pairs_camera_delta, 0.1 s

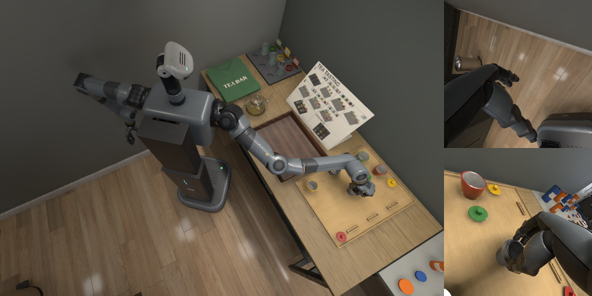R 697 212 1063, 3 43 90, 89 40 -22, 39, tips 17 17 123, 26 71 124, 6 74 125, -13 40 60. L -607 -77 1510, 48 59 65, 87 -40 -29, 96, tips 17 13 122, 29 -106 123, 6 -107 125, -18 -107 121. Base. Camera 2000, -4 -41 -91

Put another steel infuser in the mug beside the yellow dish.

R: position x=+0 y=-4 z=-7 grip=-15 thumb thumb_x=+1 thumb_y=+12 thumb_z=-2 index index_x=+0 index_y=-5 index_z=-1 middle middle_x=+0 middle_y=-8 middle_z=-2 ring ring_x=+0 ring_y=+1 ring_z=-3 | L: position x=+0 y=+0 z=+0 | base forward=+0 left=+0 turn_left=+0.0
